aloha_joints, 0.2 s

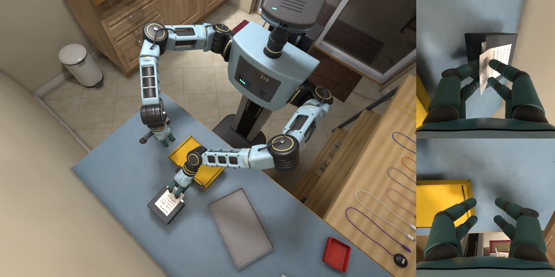R joints 108 34 -111 87 -74 80 -39, 524 -161 150, 0 0 -100, -4 -100 0, 30, tips 19 -23 131, 19 23 131, -19 23 131, -19 -23 131. L joints 102 9 -124 77 -119 50 90, 653 34 90, 67 1 -74, 74 1 67, 8, tips 19 13 131, 19 -11 131, -19 -11 131, -19 11 131. Torso joints 682. Base. Camera 658 185 963, -30 -23 -93, -66 75 3
[1.774, 0.154, -2.170, 1.351, -2.078, 0.877, 1.569, 0.07, 0.019, 0.013, 0.131, 0.019, -0.011, 0.131, -0.019, -0.011, 0.131, -0.019, 0.011, 0.131, 1.889, 0.600, -1.943, 1.525, -1.299, 1.402, -0.678, 0.27, 0.019, -0.023, 0.131, 0.019, 0.023, 0.131, -0.019, 0.023, 0.131, -0.019, -0.023, 0.131, 0.682, 0.000, 0.000, 0.000]

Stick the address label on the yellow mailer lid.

[1.788, 0.162, -2.164, 1.368, -2.069, 0.888, 1.565, 0.00, 0.019, 0.009, 0.131, 0.019, -0.006, 0.131, -0.019, -0.006, 0.131, -0.019, 0.006, 0.131, 1.889, 0.600, -1.943, 1.525, -1.299, 1.402, -0.678, 0.27, 0.019, -0.023, 0.131, 0.019, 0.024, 0.131, -0.019, 0.023, 0.131, -0.019, -0.024, 0.131, 0.682, 0.000, 0.000, 0.000]
